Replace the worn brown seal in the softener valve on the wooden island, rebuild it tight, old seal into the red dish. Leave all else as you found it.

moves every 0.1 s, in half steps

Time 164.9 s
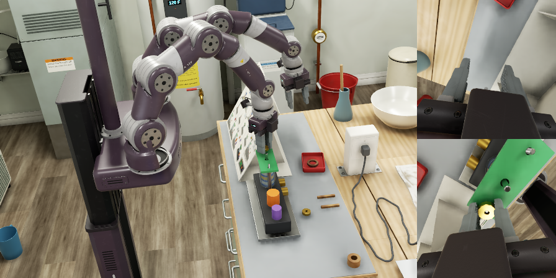C532 R519738600500600499424500435026e478628580 L557734664511599501403511478051e489645658

R497498500503616500500
R497498500503614500500
R497498500500614500500
R497498500500614500500
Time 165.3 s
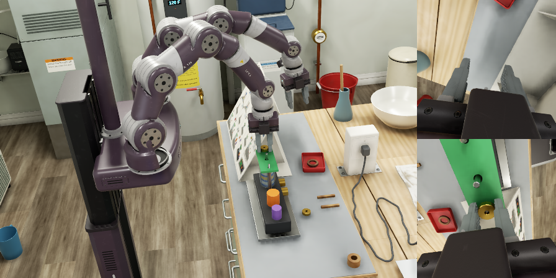C532 R519738600500600500401500514026e478628580 L557734664511599501403511478051e489645658

R497498500500608500500
R497498500500570500500
hold
hold
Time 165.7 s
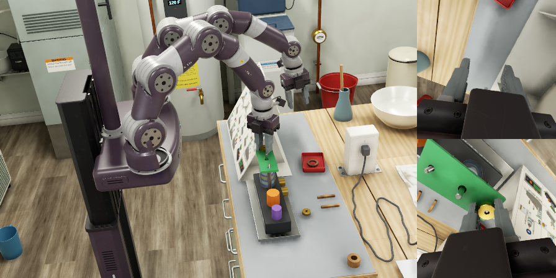C532 R519738600500600499421500561026e478628580 L557734664511599501403511478051e489645658

hold
R497498500500496500510
R499498498500484500509
R499498498500448500500
